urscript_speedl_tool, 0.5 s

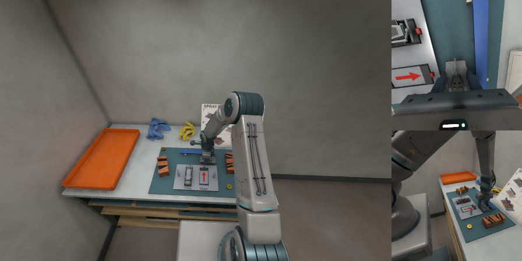R 65 768 541, 0 100 0, 10 0 100, 46. Base. Camera 1594, 0 69 73, 100 0 0

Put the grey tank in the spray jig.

speedl(in_tool([-0.001, -0.010, -0.099, 0.00, 0.00, 0.13]), a=5)
rq_move(173)
set_base([0.000, 0.000, 0.000])
